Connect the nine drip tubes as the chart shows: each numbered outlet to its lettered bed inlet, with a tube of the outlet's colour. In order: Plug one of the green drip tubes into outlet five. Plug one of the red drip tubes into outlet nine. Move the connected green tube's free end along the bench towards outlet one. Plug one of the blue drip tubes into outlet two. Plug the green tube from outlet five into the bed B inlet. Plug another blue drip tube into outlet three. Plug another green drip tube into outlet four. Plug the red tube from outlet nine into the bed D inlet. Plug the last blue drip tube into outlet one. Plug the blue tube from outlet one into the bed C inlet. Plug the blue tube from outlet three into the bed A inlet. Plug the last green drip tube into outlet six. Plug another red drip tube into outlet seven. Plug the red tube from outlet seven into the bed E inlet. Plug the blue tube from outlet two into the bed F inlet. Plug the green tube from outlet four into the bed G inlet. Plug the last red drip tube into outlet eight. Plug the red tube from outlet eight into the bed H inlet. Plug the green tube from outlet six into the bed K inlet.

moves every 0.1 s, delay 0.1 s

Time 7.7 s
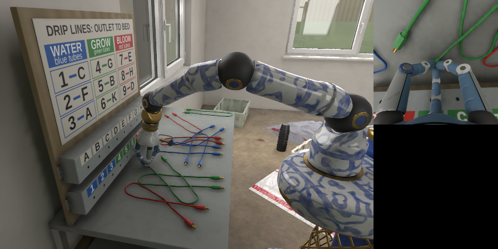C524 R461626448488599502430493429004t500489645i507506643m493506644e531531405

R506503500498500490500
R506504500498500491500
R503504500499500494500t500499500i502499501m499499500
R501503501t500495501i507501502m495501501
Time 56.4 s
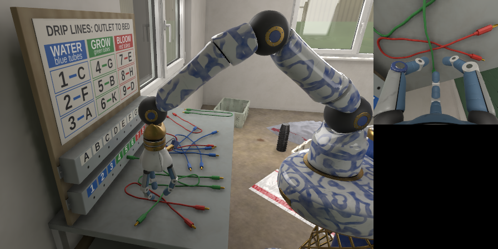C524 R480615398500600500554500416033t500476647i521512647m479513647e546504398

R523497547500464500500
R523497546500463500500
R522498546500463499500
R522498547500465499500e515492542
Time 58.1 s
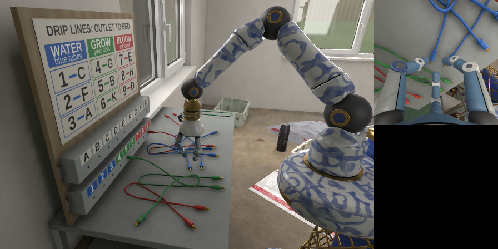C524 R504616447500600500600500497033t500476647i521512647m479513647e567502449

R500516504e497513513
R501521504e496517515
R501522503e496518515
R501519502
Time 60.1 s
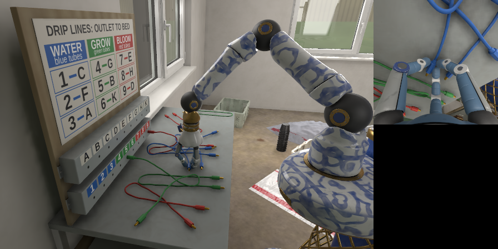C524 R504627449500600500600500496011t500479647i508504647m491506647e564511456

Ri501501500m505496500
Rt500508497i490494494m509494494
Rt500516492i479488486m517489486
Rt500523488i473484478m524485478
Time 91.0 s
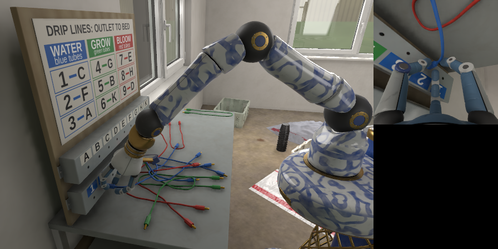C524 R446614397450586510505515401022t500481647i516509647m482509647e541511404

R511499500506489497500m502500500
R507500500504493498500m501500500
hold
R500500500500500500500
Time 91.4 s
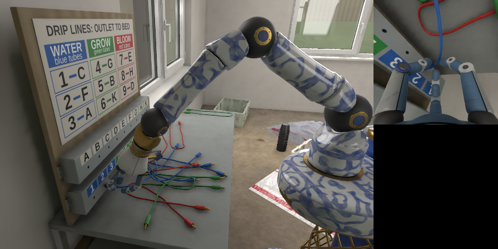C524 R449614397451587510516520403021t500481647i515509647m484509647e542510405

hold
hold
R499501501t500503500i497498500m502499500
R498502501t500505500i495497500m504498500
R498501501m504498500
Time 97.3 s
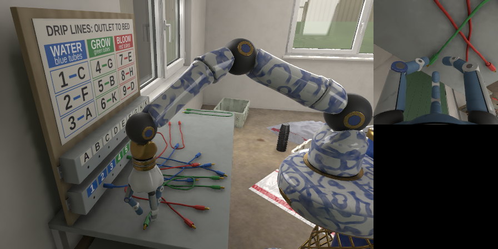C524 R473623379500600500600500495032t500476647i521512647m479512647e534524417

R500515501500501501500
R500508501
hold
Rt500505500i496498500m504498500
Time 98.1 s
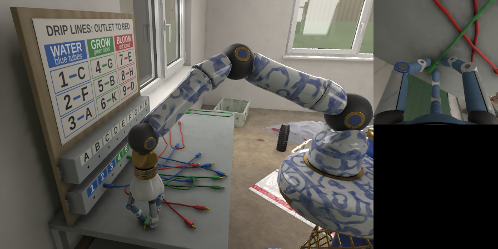C524 R473627379499600500600501494024t500481646i517510646m482510646e534526416

Rt500505500m504497500
Rt500505500i496498500m504497500
Rt500503500i496498500m504497500
Rt500500499i499499500m499500500
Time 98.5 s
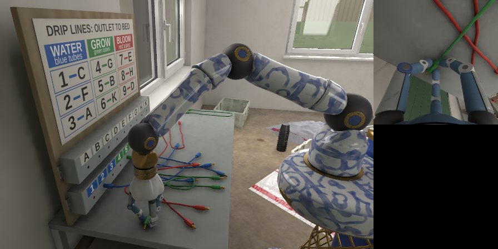C524 R472627379499600500600501494017t500484647i513509647m486509647e534526416

Rt500509496i492494495m510494495
Rt500517492i483489489m519489488
Rt500522488i476486482m526485482
Ri479486484m521486484
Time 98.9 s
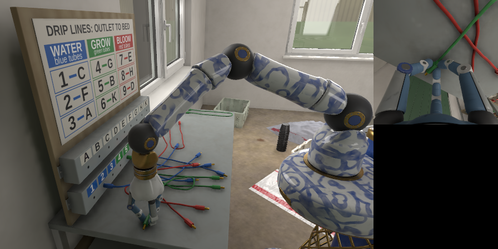C524 R472628379499600500600501494007t500485646i508507644m495507643e534526416

Rt500522488
R502501500m515487487
R502497500m515487488
R501492501
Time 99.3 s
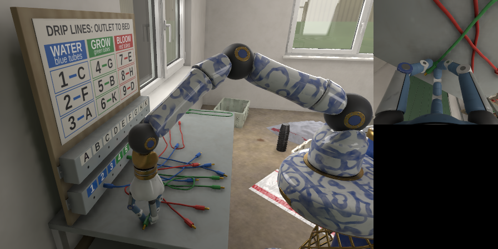C524 R473627379499600500600501494006t500485646i508507644m496507642e534525416

R500488501t500519490i484488488m512488490
R500488500t500515493i488491492m508490494
R500490499
R500493500t500516492
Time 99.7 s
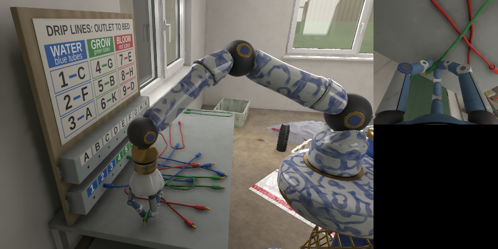C524 R473623379499600500600501494007t500484647i508507644m496507643e535523417

Rm509490493
R500499500
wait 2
R500494500
R500487500500501500500
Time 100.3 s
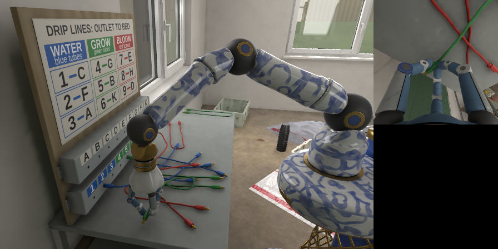C524 R473622380500600500600500494007t500484647i508507644m496507643e535522417

R500483501500505500500e504493503
R500481501500510501500
R499480501500514502500
R500479501501516502500
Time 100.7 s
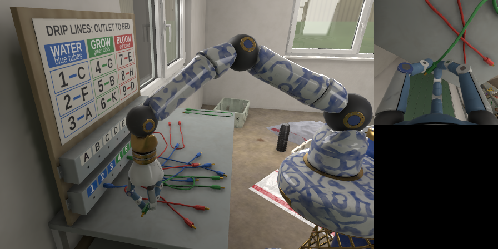C524 R473614380498600500599502484007t500484647i508507644m496507643e538517417

R500478501500519502500
R499476502500523503500t500518491i486490490m510489492
R499474502500526503500
R499474502499528503500t500520490i484488488m513488490
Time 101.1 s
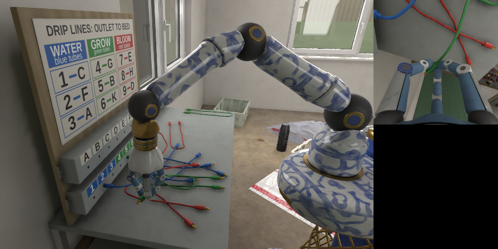C524 R472604380494600501589506454007t500485647i508507644m496507643e542510415

R497473503498530504500t500521488i481487486m515487488
R496473506498532505500t500522487i480486485m516486487
R492477512498533505500
R488482518497533504500
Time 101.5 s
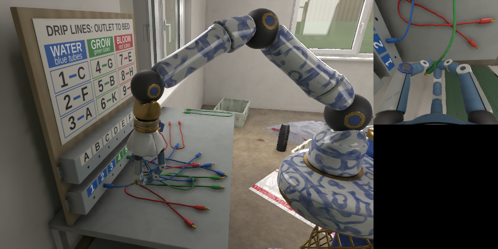C524 R471593382488599502559509419006t500485647i508507644m496507642e548502413

R483485523496534505500
R481487524496534505500
R478492520497529505500
R476500514497521504500
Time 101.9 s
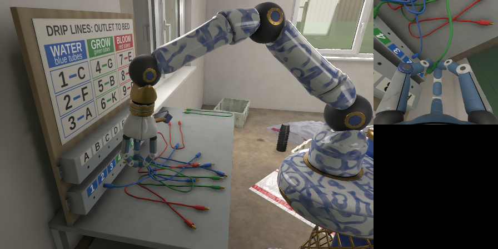C524 R463587392482598504512506401006t500485647i508507644m496507642e548502413

R475505508498513502500
R475507507499506501500t500517492i486490491m509489493
R477507504500502501500t500516492i487490491m509490493
R481505504
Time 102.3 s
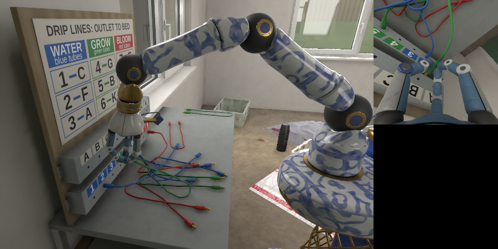C524 R452589396481598504495503400007t500485647i508507644m496508643e541511411

R489502502
R496501501
hold
hold
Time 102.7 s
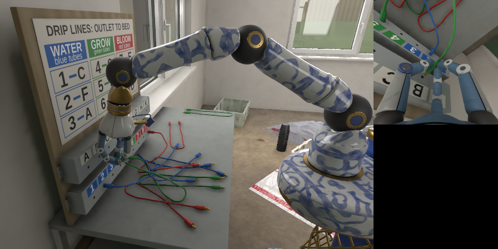C524 R448590397480598504495503400007t500485647i508507644m496508643e539514411

R497498501499500498500t500518491i485489490m510489492
R495496502499500496500
R494497502
R495499501500500499500i485489489m511488491
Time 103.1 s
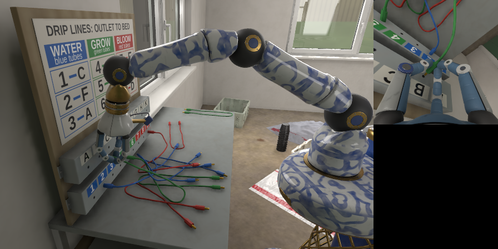C524 R447589397484599503495503400007t500485647i508507644m496508643e536518410

R495500501
R495502501
R495500501500500502500
R496497501501500504500
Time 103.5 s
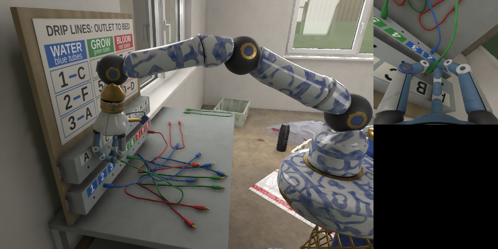C524 R445589398484599503495503400007t500485647i508507644m496507643e535521409

R496496501502500507500
R495496501502500508500t500521489i482487487m513487489
R495497501501500510500t500523487i479486484m515486487
R495498501502500511500t500525485i477485482m518485484
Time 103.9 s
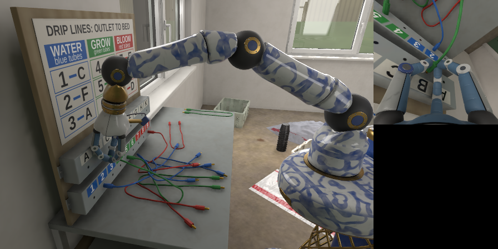C524 R443588398475597506495504400007t500485647i508507644m497507643e539515410

R495498501502500511500
R493498500502500509500
R492498501502500509500
R492498501501500510500
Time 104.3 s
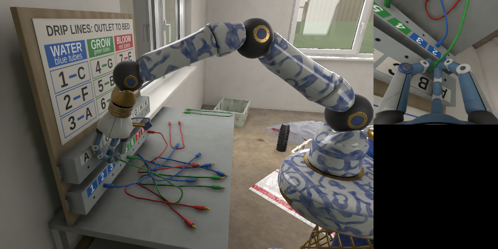C524 R443588398463592508494507400007t500485647i509507644m498507642e542509410

R491498501501500509500
R492500501501499507500
hold
hold
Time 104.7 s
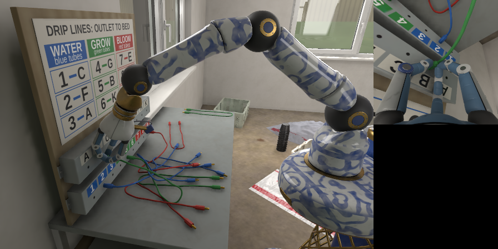C524 R442588398454588510493507400006t500485647i508507644m500508642e545506409

hold
R497500500e501500503
R501500499t500524486m514485486e503497502
R501500500500500501500t500518490i484488489m508489491e503497501
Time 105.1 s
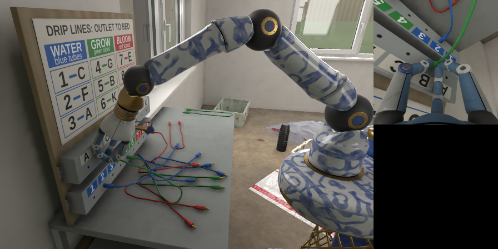C524 R442588398453588510493507400006t500485647i508507644m500508642e545505409

Rt500506496i498496498m495496500
R500499500t500497499i508502502m485502504
Rt500496500i510502503m484503505
R500500500t500496500i510502503m485504504
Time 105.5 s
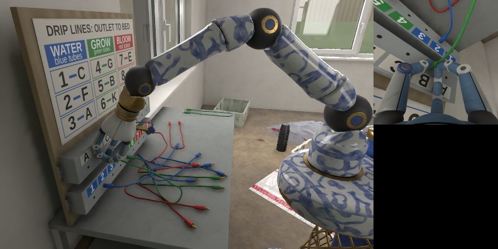C524 R442588398453588510493507400012t500483646i510508645m492507644e546504409

Ri507502502m493502502
Rt500499500i502501500
Ri499500500
Rm496500502
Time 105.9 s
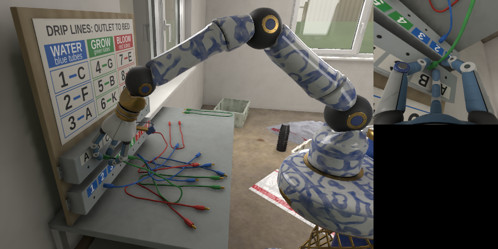C524 R442588397453588510493507400022t500480646i517510647m485510646e546504409

Rt500501500m495500502
R500499500t500497500i502502500m492502501
R504493499t500495500i504502500m489503501
R508486498500501500500t500496500i504502500m488503501
R513481498497507499500m490503501
R517480497492514498500m499501500
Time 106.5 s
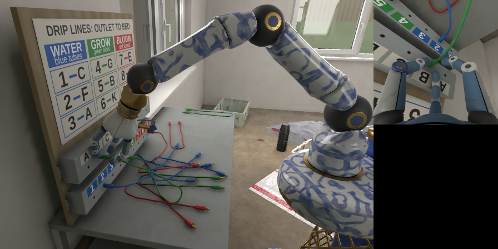C524 R445584397453587510492507401034t500476646i520512647m475512647e549501409

R522479496488521498500m504500499
R525479496486527497500m505499499
R527485499485530496500
R526493503485532496500
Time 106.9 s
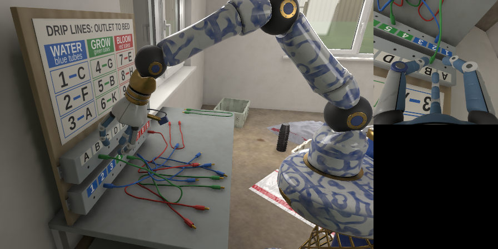C524 R455575395458590509459490409033t500476646i521512647m477513647e557493408

R524503508485533496500
R521511510486534496500m501500500
R518515512487535495500
R517516512487535495500
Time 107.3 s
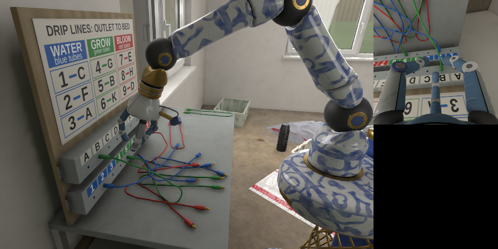C524 R465578399467594507421476444033t500476646i521512647m479512646e560491407

R517515513488535495500
R517515513489535495500
R516515512490536495500
R516516512491536495500
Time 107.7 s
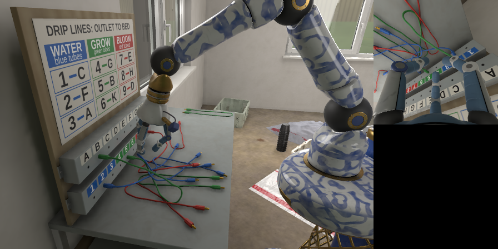C524 R472585404477597505403477496032t500476646i521512647m479512646e561490407

R517516513492536495500
R518516513493536495500
R518516513494536494500
R518517514494536494500
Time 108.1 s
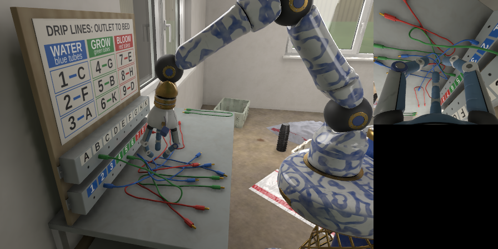C524 R480592409486599503414486550032t500476646i521512647m479512646e560491407

R519518515495536494500
R521520515497536494500e496503503
R520520515498532495500e496503503
R520519515498527495500
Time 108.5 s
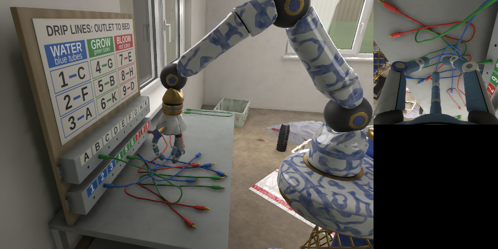C524 R489600415495600501451497587032t500476646i521512647m479512646e558492407

R519516513499520496500
R517515512500512498500
R518518513500506499500
R519521513
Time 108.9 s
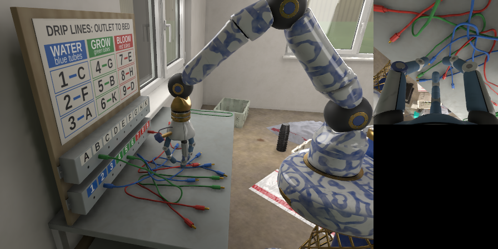C524 R497608421500600500475500597032t500476646i521512647m479512646e558493409

R514521510
R507517505
R503509501
hold
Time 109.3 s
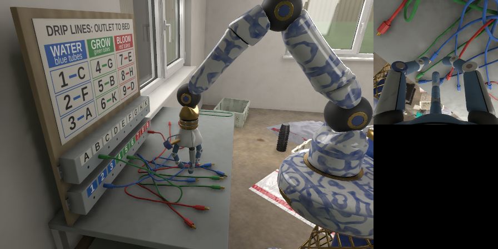C524 R502616425500600500476500597032t500476646i521512647m479512646e556494411

hold
hold
R499508502t500502500i498499500m502499500
R498517503t500505498i493496497m506496497
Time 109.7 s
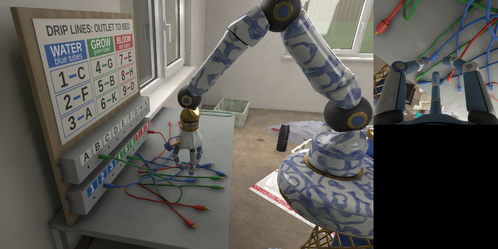C524 R502616425500600500476500597032t500476646i521512647m479512646e555495411

R497522503500501500500t500502500i498499500m501499500
R497522503t500505498i493496497m507496497
R498519502t500511496i486492493m513492494
R500515501500501501500t500500501i500500501m500500501
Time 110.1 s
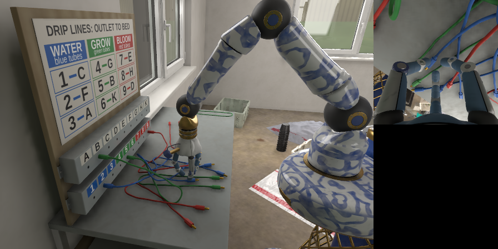C524 R501625426501600500477500597021t500481645i515509645m484509645e550500412

R502508499t500495502i501501503m499501503
R504504500500500500500t500493504i507504504m494504504
R503503500t500503499i496497498m503498499
R502501500t500506498i494497497m506497497
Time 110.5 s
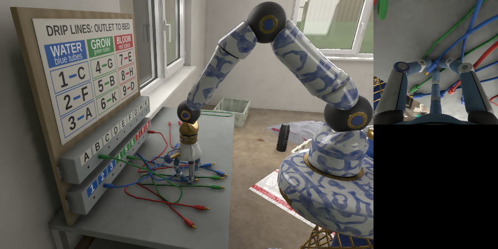C524 R501628426500600500477500597018t500481646i514508646m486508645e549501412

R501498500t500506498i493496497m507496497
R501493500t500506498i493496497m506496497
R501489500t500507498i493495496m506496497
R500487500t500508497i492494495m506495496
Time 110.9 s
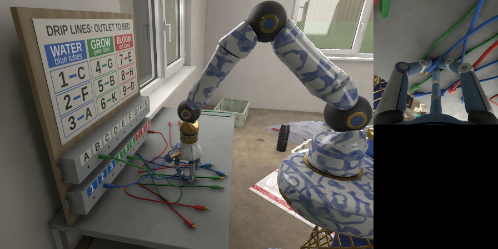C524 R502626426500600500477500597012t500483645i510507644m491507644e551499412

R500488500t500509496i491493495m507495496
R500491500t500510495i490493494m508494495
Rt500511495i489492494m508493495
Rt500512495i489491493m509493495
